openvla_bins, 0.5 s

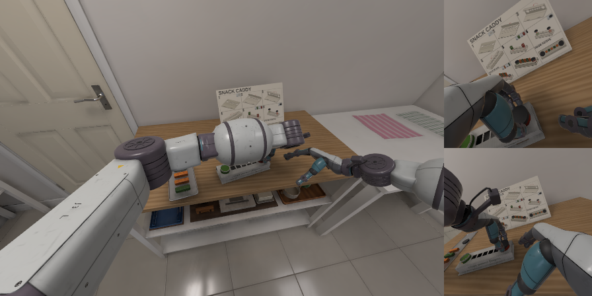R 312 86 645, -77 48 43, -1 -68 73, 119, tips 21 -14 152, 30 128 154, 6 130 155. L 196 37 730, 1 72 69, 42 63 -66, 42, tips 21 -26 153, 35 -89 155, 8 -88 154. Camera 1389, 0 -73 -68

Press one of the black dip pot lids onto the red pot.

128 128 128 128 128 128 255 128 128 128 128 128 128 128 128 128 128 128 129 128 128 128 110 127 148 131 129 115 130 128 116 130
